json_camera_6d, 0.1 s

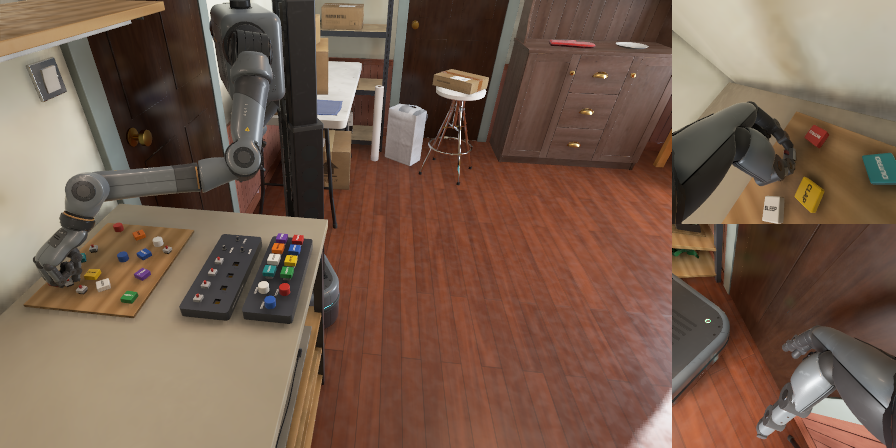R -402 -238 1886, 23 74 63, -90 40 -15, 96, tips 17 -13 122, 29 106 123, 6 107 125, -18 107 121. L -611 128 901, -1 82 57, 56 -47 68, 3, tips 16 -32 123, 25 -59 125, 6 -44 70, -13 -40 62. Base. Camera 1468, 1 -82 -58
{"right": {"position": [-0.402, -0.238, 1.886], "rotation": [0.364, 0.535, -0.762, -0.904, 0.401, -0.150], "gripper": 0.096, "thumb": [0.017, -0.013, 0.122], "index": [0.029, 0.106, 0.123], "middle": [0.006, 0.107, 0.125], "ring": [-0.018, 0.107, 0.121]}, "left": {"position": [-0.611, 0.128, 0.901], "rotation": [-0.829, -0.331, 0.452, 0.560, -0.470, 0.683], "gripper": 0.003, "thumb": [0.016, -0.032, 0.123], "index": [0.025, -0.059, 0.125], "middle": [0.006, -0.044, 0.070], "ring": [-0.013, -0.040, 0.062]}, "base": [0.000, 0.000, 0.000]}

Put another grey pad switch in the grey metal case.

{"right": {"position": [-0.402, -0.238, 1.886], "rotation": [0.364, 0.535, -0.762, -0.904, 0.401, -0.151], "gripper": 0.096, "thumb": [0.017, -0.013, 0.122], "index": [0.029, 0.106, 0.124], "middle": [0.006, 0.107, 0.125], "ring": [-0.018, 0.107, 0.121]}, "left": {"position": [-0.586, 0.103, 0.880], "rotation": [-0.856, -0.306, 0.417, 0.517, -0.486, 0.705], "gripper": 0.000, "thumb": [0.018, -0.042, 0.120], "index": [0.024, -0.050, 0.122], "middle": [0.006, -0.044, 0.068], "ring": [-0.013, -0.040, 0.060]}, "base": [0.000, 0.000, 0.000]}
